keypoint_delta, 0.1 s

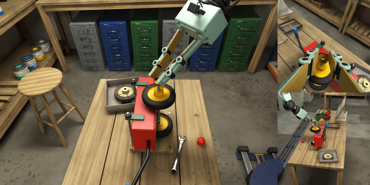R 43 389 490, -63 66 -41, -54 0 84, 30. Base. Camera 1453, -4 69 73, 100 7 0

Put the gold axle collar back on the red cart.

R501500499484500527517500476 B500500500
